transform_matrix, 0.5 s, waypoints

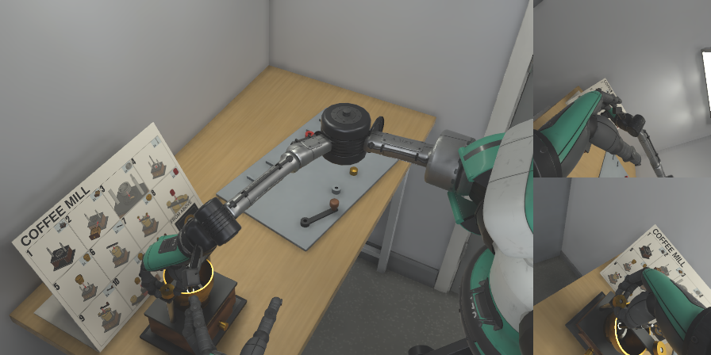R 641 -116 191, 0 0 -100, 98 -18 0, 18, tips 12 30 124, 24 63 124, 5 64 124, -10 41 57, -22 41 52. L 498 57 396, -4 -98 17, -99 6 12, 96, tips 15 12 123, 21 -106 124, 4 -106 125, -13 -107 122, -28 -104 102. Base. Camera 448 534 1096, 1 -73 -69, -100 -1 0
right matrix: 0.176 0.984 0.000 0.641 0.984 -0.176 0.005 -0.116 0.004 -0.001 -1.000 0.191; gripper: 0.018; thumb: 0.012 0.030 0.124; index: 0.024 0.063 0.124; middle: 0.005 0.064 0.124; ring: -0.010 0.041 0.057; little: -0.022 0.041 0.052
left matrix: 0.125 -0.991 -0.044 0.498 0.167 0.065 -0.984 0.057 0.978 0.115 0.174 0.396; gripper: 0.096; thumb: 0.015 0.012 0.123; index: 0.021 -0.106 0.124; middle: 0.004 -0.106 0.125; ring: -0.013 -0.107 0.122; little: -0.028 -0.104 0.102
base: 0.000 0.000 0.000

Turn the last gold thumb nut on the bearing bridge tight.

right matrix: 0.474 0.881 0.002 0.641 0.881 -0.474 0.001 -0.116 0.002 0.001 -1.000 0.191; gripper: 0.004; thumb: 0.019 0.061 0.110; index: 0.021 0.048 0.119; middle: 0.005 0.050 0.118; ring: -0.010 0.042 0.056; little: -0.021 0.042 0.051
left matrix: 0.127 -0.991 -0.042 0.498 0.167 0.063 -0.984 0.056 0.978 0.118 0.174 0.396
